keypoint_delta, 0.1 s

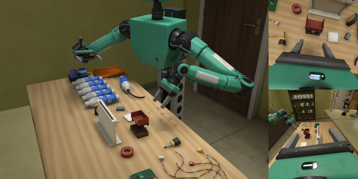R -260 509 1430, 50 7 -87, -86 -13 -50, 110. L 111 665 1199, -56 79 -25, -42 -1 91, 70. Camera 814, -1 44 90, 100 3 0

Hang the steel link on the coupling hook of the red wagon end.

R500500500 L501498500500501501500501501
